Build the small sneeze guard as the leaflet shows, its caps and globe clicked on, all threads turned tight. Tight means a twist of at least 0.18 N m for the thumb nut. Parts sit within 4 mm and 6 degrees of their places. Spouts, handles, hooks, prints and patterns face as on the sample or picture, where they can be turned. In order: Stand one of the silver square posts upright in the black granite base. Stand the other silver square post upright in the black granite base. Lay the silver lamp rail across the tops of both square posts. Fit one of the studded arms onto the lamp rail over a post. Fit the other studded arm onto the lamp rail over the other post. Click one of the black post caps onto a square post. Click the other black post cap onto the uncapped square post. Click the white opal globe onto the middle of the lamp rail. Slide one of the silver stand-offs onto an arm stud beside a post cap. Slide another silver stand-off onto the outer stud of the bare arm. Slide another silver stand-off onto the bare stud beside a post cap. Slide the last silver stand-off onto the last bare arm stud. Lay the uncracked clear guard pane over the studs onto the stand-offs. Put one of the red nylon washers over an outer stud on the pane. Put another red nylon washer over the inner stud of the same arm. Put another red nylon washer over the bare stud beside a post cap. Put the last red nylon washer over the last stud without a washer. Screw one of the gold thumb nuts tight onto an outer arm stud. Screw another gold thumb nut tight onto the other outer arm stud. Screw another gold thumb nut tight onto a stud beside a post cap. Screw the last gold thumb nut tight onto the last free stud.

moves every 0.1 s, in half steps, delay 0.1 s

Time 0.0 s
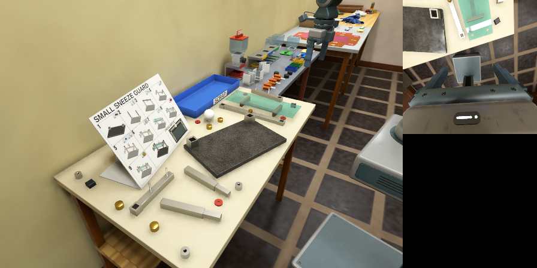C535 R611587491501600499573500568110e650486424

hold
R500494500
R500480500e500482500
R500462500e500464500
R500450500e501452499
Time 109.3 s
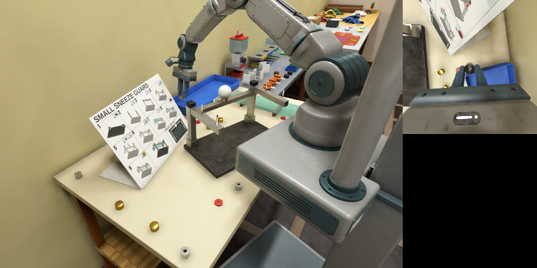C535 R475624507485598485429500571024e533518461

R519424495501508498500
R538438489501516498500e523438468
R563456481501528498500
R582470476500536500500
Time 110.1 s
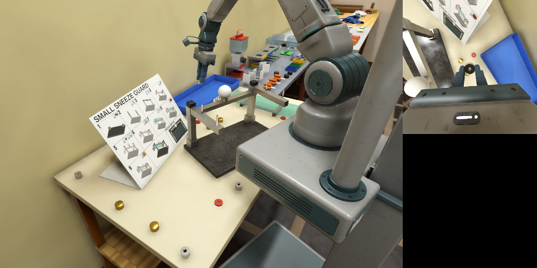C535 R501607499482598494462499593024e549492447

R594480472501540498500
R594478474502538501500
R594478474502538501500
R596478475500540500500
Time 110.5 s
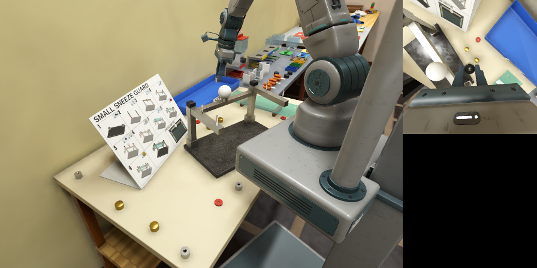C535 R521602494481598500490498599024e558482437

R594478474499540502500
R592478473499540504500
R594478472500540504500
R594478472500540504500
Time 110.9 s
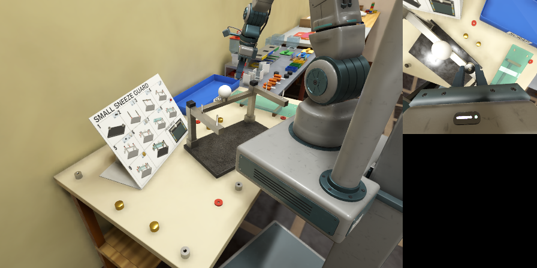C535 R537598489480598505515498599024e565476430

R594478474501540503500
R589480474499538502500
R574484479499532502500
R558488484499524502500
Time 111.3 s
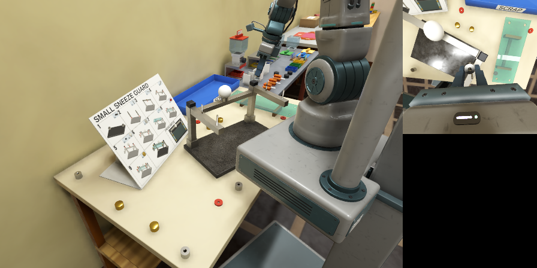C535 R556594483480597511542498591024e573471419

R533492491499514502500
R517496496500506500500
R504498500500502500500
hold
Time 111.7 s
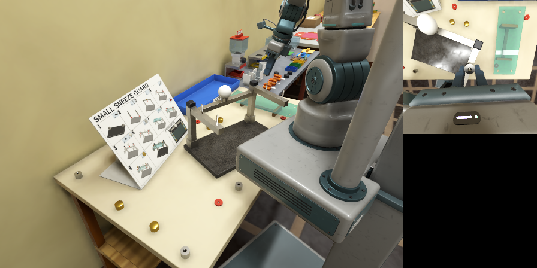C535 R563593481480597513550499587024e576470415

hold
R500500500
R500504500
R506520496
R511536494
R508538495
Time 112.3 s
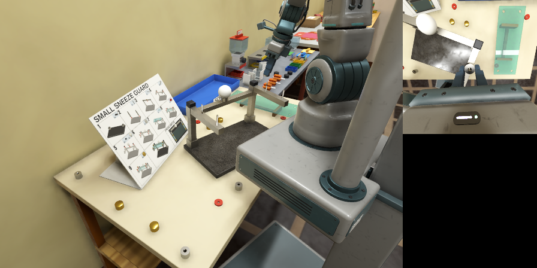C535 R563594481480597513550499587024e576470416

R505530498
R501522498
R500516500
R500510500
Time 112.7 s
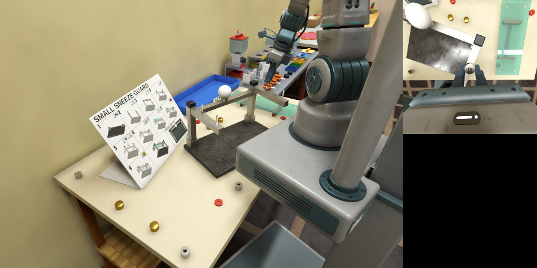C535 R564601480480597513550499587024e576472421

hold
hold
R500498500
R500502500
R499516502
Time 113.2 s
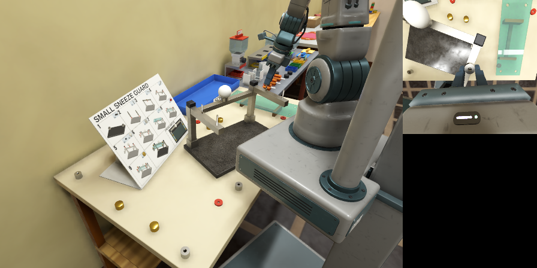C535 R564602480480597513550499587024e576472423

R499530502
R499538502
R502536501
R500524500
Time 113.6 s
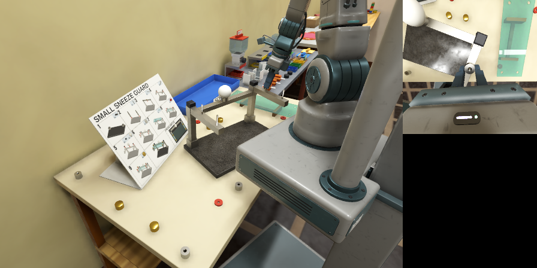C535 R564607481480597513550499587024e577474428

hold
hold
R500504500498500499516
hold
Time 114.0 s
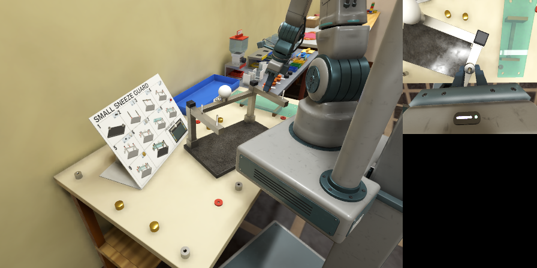C535 R564610481480597513550498587024e577475430

hold
hold
hold
hold
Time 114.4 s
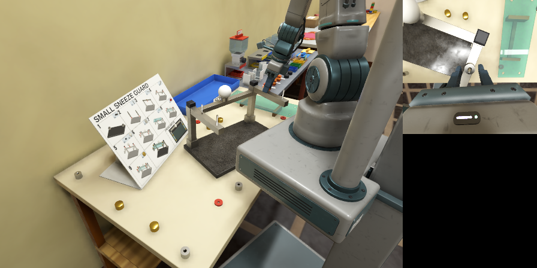C535 R564610480480597513550499587040e577476431

R500480500
R498460499
R498442499
R500436500
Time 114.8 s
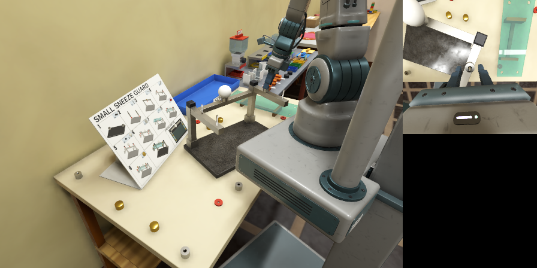C535 R564603480480597513550499587040e576473424

R502442501
R501456498
R498476499
R500490500
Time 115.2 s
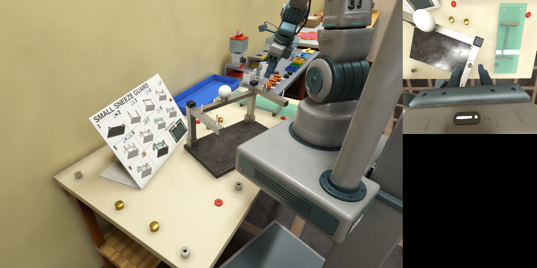C535 R564594480480597513550499587040e576470416

hold
hold
R498502499
B500500510
B500500527
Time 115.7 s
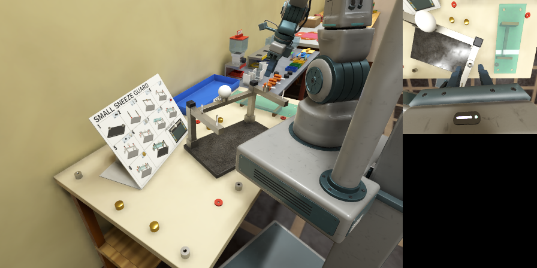C535 R564594480480597513550499587040e576470415

B500500548
R498498499 B500500561
B500500564
R498500499 B500500558
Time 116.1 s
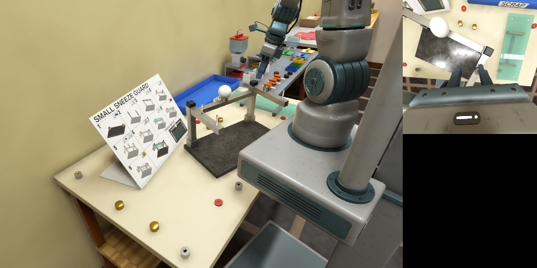C535 R550594476479597510538499593040e571470412

B500500545
R500500500 B500500526
R502500501
R503500502
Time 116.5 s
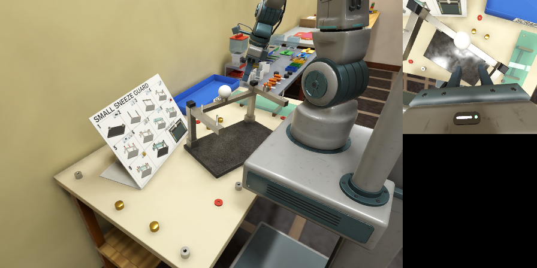C535 R539594471478597507527499596040e568470411

hold
hold
hold
hold
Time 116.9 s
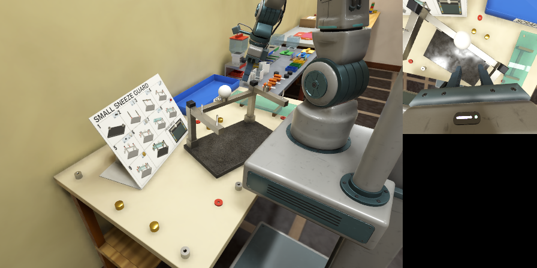C535 R540594471478597507527499596040e568470411

R488506479501494491500
R475514456503488482500
R459520432503484475500
R455524425503482471500
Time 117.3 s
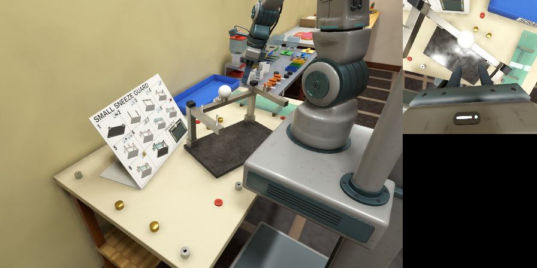C535 R537596466485599508522496597040e565470408

R455526417503480468500
R459526412503480468500
R465524407501480467500
R472522400500480468500
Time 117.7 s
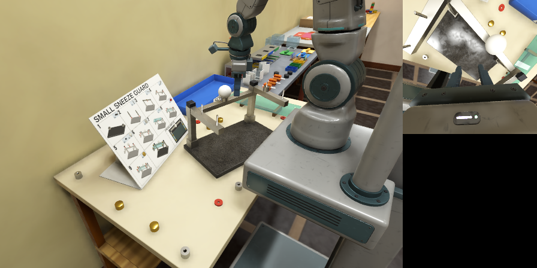C535 R528601448506599509506490599040e556470404

R481522394499480470500
R490520393498482472500
R498520391495484472500
R501520391494486474500
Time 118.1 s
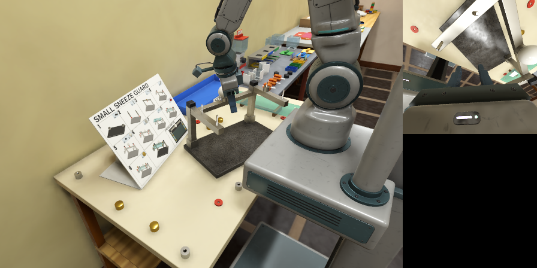C535 R524605427526596511490491599040e547472399

R504522390496486475500
R504528393496486475500
R506548404496486478500
R506570421495490482500
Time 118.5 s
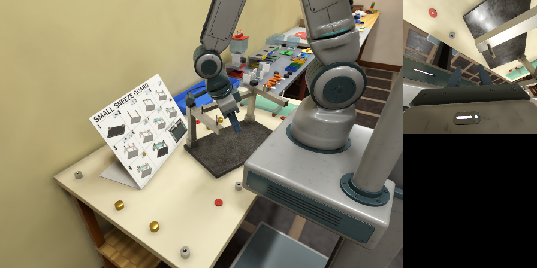C535 R525609407540591512480496598040e538475395

R507590449496494488500e390568476
R508604471497496493500
R510610490
R507608497
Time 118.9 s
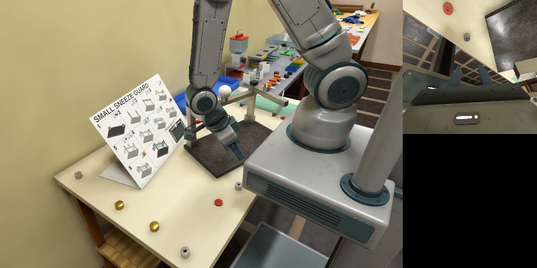C535 R527629395549586514474500596040e510494389

R504588501
R504566501
R503538500
R502518501
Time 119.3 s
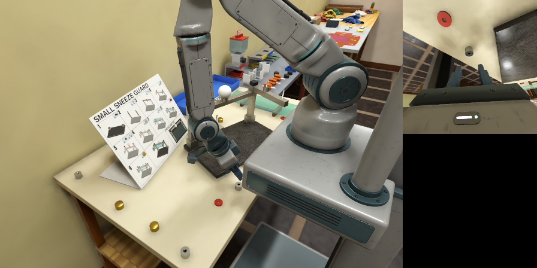C535 R528646395549586513474500597040e499508387

hold
hold
hold
R503516502
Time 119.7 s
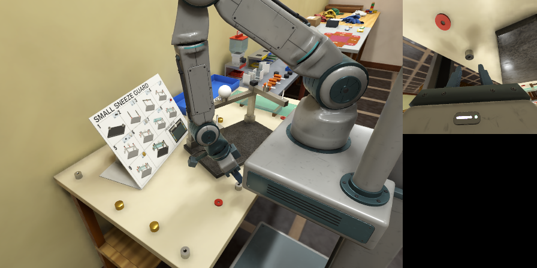C535 R528647395548587513474500597040e499508387

R508534503
R505544503
R502544501
R502540501
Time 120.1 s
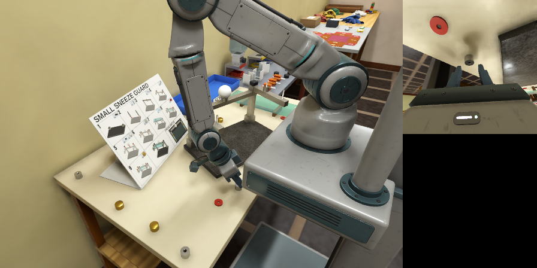C535 R529655396548586513474500597040e494516386

R502534501
R500520500
hold
R500500500
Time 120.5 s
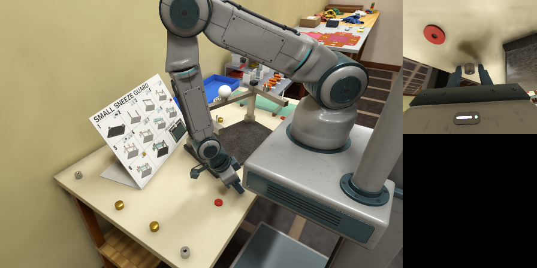C535 R529660396548586513474500597040e491521385

R500500500500500500461
hold
hold
hold
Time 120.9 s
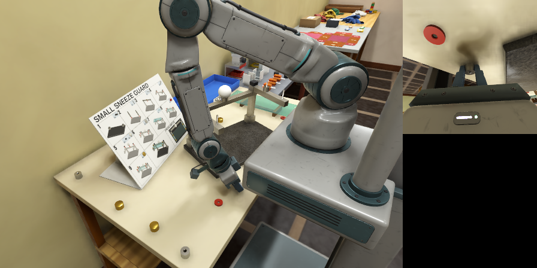C535 R529660396548586513474500597023e491521385

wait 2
R500468500500502500500
R500436500500504500500
R497406500500508500500
R496392499500512500500
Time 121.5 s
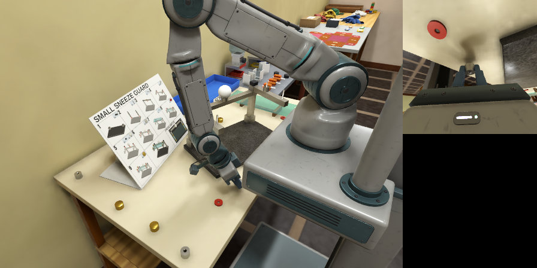C535 R529651396548587512476500597023e498509388

R494384498502516501500
R496382499502518501500
R494382501500518500500
R490384503500518500500
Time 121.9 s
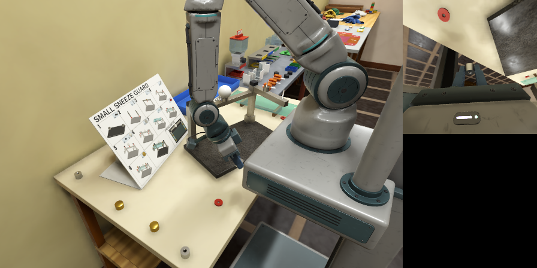C535 R528628396548587508487499599023e518487393

R481388513500518500500
R467394526500520500500
R451412546500520500500
R438430564501520498500
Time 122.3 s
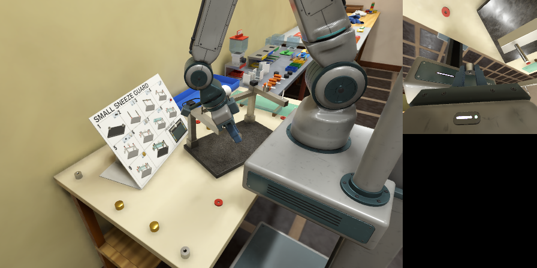C535 R524608398548588502498499600023e534477395

R430446575501520498500
R428458579501518498500
R438472567502514501500
R453480550502510501500
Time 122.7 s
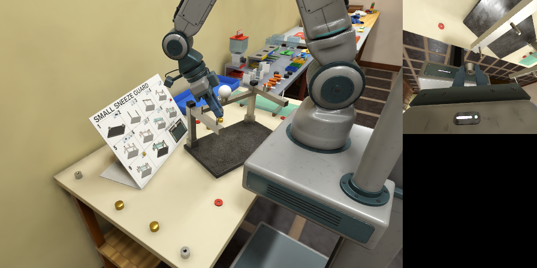C535 R509595414549587495513498599023e535477401

R473488528502506501500
R488494514500504500500
R497498505
hold
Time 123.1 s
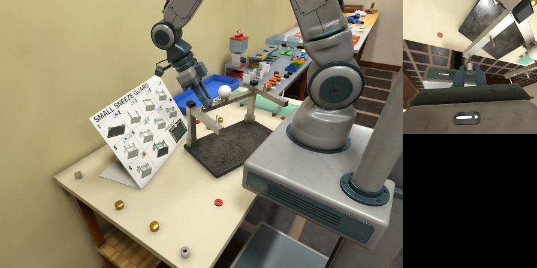C535 R504593419548587494517498598023e534478403

hold
hold
R520508497
R536518494
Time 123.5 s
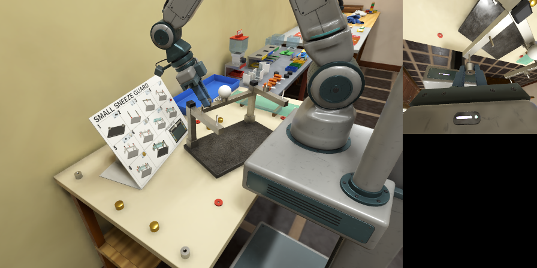C535 R504593420548587493518498598023e534478403

R543524491
R535528493
R520528497501500498500
R507524500
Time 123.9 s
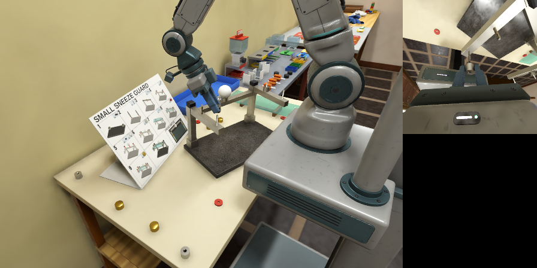C535 R512599418548587493518498598023e535478403

R500518500
R497514500
R500508500
hold
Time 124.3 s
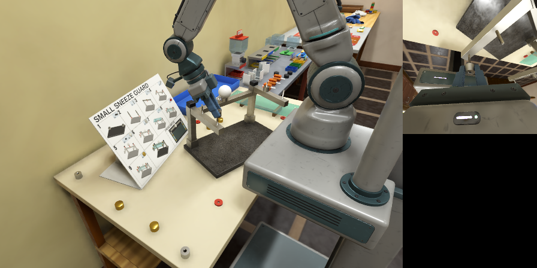C535 R511602418548587494517497598023e532479403

hold
R500500500
R500502500
R500516500
R500532500
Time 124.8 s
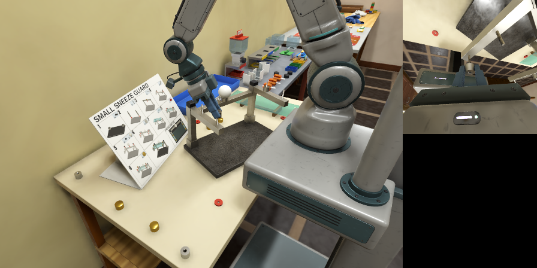C535 R511602418548587494518497598023e532480404

R499540502
R499536502
R502522501
hold
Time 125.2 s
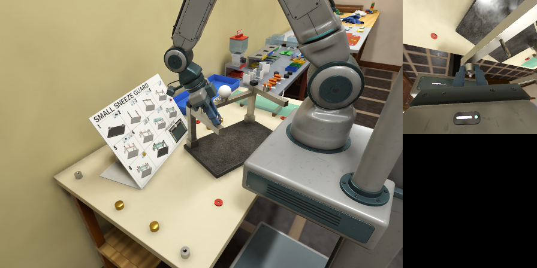C535 R511610418549587494518497598023e526484406

hold
hold
R500500500500500500517
hold
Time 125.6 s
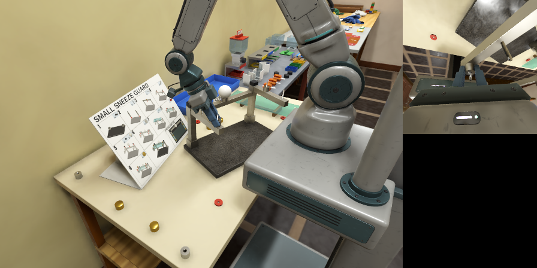C535 R511610418548587494518497598023e526483406

hold
hold
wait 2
R500470500
R494442498502500501489
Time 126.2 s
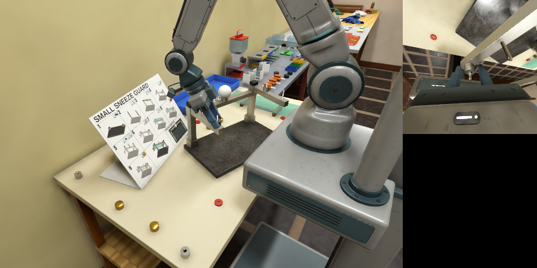C535 R511610418548587494518497598040e527483405

R466434496504502505500
R433450492508506510500
R400468489511508512500
R385482486511508515500
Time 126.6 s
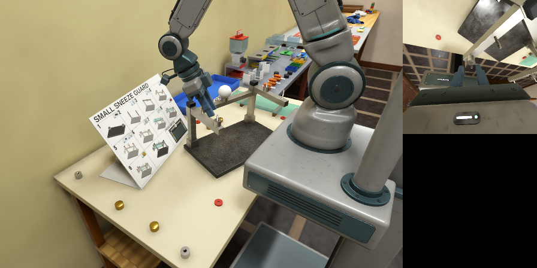C535 R502598417544590496520494598029e531479402

R381488485513510516500
R378488485515510518500
R379488484512510518500
R379488484512510518500
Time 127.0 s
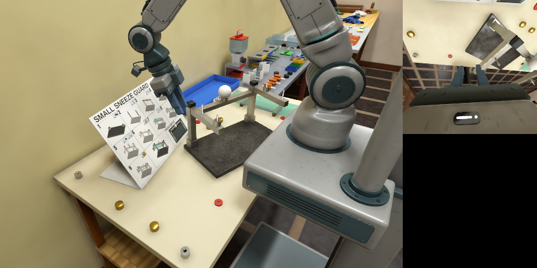C535 R477596414534594502528488595029e523484399

R380488487512510518500
R378488485512510518500
R378492485511510520500
R377494487511510520500
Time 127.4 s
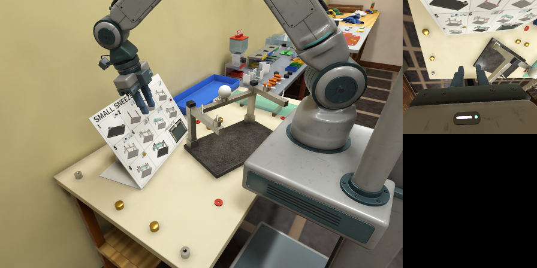C535 R452593411522597508536484592029e513492395

R379496488509510521500
R380500487509510521500
R378502485509510521500
R378502485509510521500
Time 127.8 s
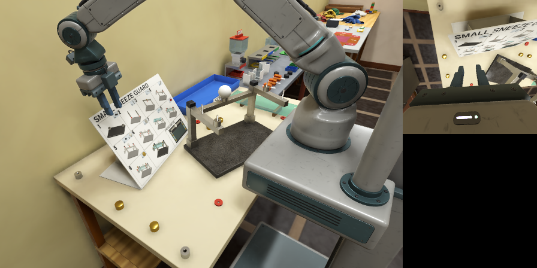C535 R427593408509599514545483588029e502504392

R377504487509510521500
R379510488509512521500
R384530487508512523500
R396556491509512526500
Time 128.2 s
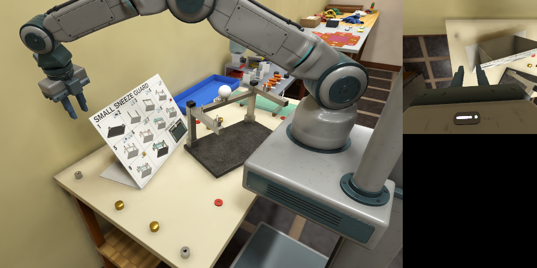C535 R402594405497598520554485583029e490524388

R427584496509512526500
R455604498509512526500
R479614502507510525500
R489618505506510523500
